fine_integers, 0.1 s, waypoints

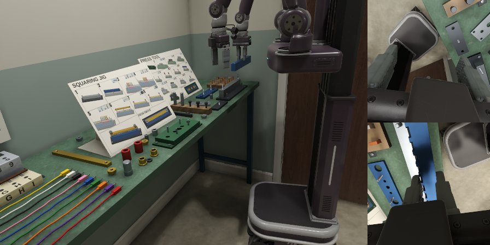R 291 -283 1018, 1 0 -100, -97 25 -1, 24. L 352 130 1062, -1 -1 -100, 59 -81 0, 94. Base. Camera 168 1292 1263, 29 -88 -37, -96 -28 -8
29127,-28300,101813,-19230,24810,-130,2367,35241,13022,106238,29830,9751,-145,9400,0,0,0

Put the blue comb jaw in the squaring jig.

27864,-28558,99504,-19412,24841,-114,968,35216,12961,106239,29875,9668,-139,9400,-72,-46,-15
